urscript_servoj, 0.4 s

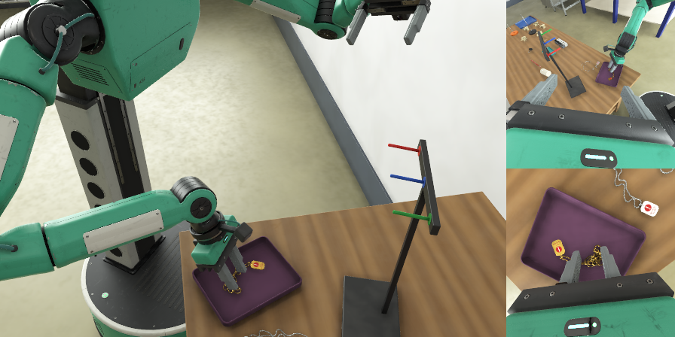R joints 26 59 -54 124 -144 73 54, 481 -279 836, 38 4 -92, 9 -100 -1, 35. L joints 62 29 -31 95 -77 85 -55, 608 74 1238, -4 -87 -50, -93 21 -30, 110. Torso joints 695. Camera 774 -761 1621, -35 67 -66, 89 46 0
servoj([0.4487, 1.0230, -0.9456, 2.1599, -2.5218, 1.2747, 0.9370]) # right
rq_move(175) # right
servoj([1.0814, 0.4984, -0.5490, 1.6659, -1.3383, 1.4890, -0.9645]) # left
rq_move(0) # left
set_torso([0.695])

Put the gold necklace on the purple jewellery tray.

servoj([0.4996, 1.0534, -0.9379, 2.2141, -2.4636, 1.3224, 0.9490]) # right
